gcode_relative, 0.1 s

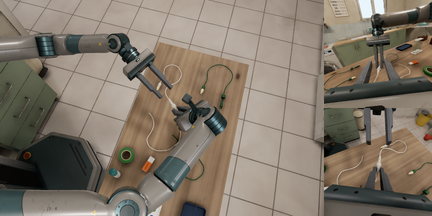R 748 -263 891, -3 57 -82, 100 5 -1, 15. L 733 -190 967, 21 -94 -26, -98 -22 -1, 44. Camera 514 -514 1742, 20 32 -92, 84 -55 0

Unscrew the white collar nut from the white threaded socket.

T1 G91 G1 X-0.5 Y-0.8 Z0.8 A0.3 B0.2 C1.3 S0.0
T2 G91 G1 X0.3 Y-4.4 Z-5.5 A0.2 B0.1 C-0.5 S44.5
